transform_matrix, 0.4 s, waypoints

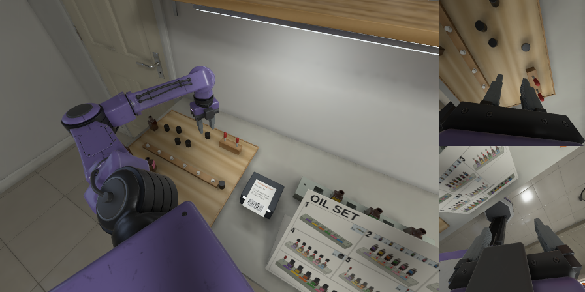R 311 -280 1242, 0 0 -100, 0 -100 0, 94. L 381 527 1009, 0 0 -100, 99 -16 0, 39. Base. Head 53 50. Camera 98 61 1537, 39 51 -77, 80 -60 0
right matrix: 1.000 0.000 -0.001 0.311 0.000 -1.000 0.001 -0.280 -0.001 -0.001 -1.000 1.242; gripper: 0.094
left matrix: 0.160 0.987 0.002 0.381 0.987 -0.160 -0.004 0.527 -0.004 0.003 -1.000 1.009; gripper: 0.039
base: 0.000 0.000 0.000
head: 0.926 0.872

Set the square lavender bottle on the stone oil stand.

right matrix: 1.000 0.000 0.000 0.310 0.000 -1.000 0.001 -0.280 0.000 -0.001 -1.000 1.242
left matrix: -0.502 0.865 -0.001 0.279 0.865 0.502 -0.007 0.586 -0.005 -0.004 -1.000 1.005; gripper: 0.050
head: 0.925 0.872
